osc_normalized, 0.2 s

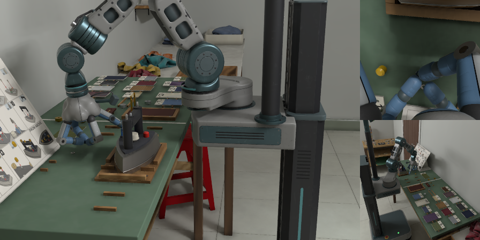R 445 275 17, -8 -10 -99, 64 76 -12, 128, tips 0 -127 135, 11 0 131, 0 21 125, -10 0 131. Base. Camera -12 1470 493, 15 -94 -31, -99 -15 -2

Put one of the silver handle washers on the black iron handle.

[-0.048, 0.048, 0.247, 0.000, -0.001, 0.065, -0.60, 0.000, 0.000, 0.000, 0.000, 0.000, 0.000, 0.000, 0.000, 0.000, 0.000, 0.000, 0.000, 0.000, 0.000, 0.000]
